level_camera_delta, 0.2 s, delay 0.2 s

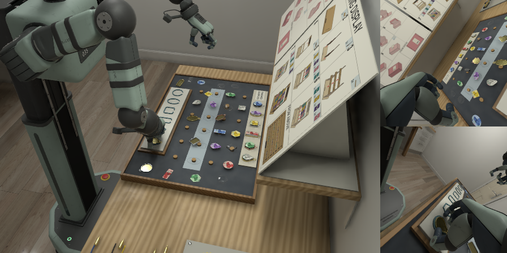R -136 769 829, -4 100 6, 18 -5 98, 18, tips 14 18 91, 14 61 92, 5 37 62, -9 34 55. L 28 614 1133, -1 100 0, -91 0 42, 23, tips 13 -15 90, 13 -64 91, 5 -37 63, -8 -34 56. Base. Camera 805, -2 65 76, 100 3 0

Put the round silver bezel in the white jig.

R500486498500504500505t500495500i499504500m500500500r500500500 L507523526501505500501t500500500i500500500m500500500r499500500 B500500500
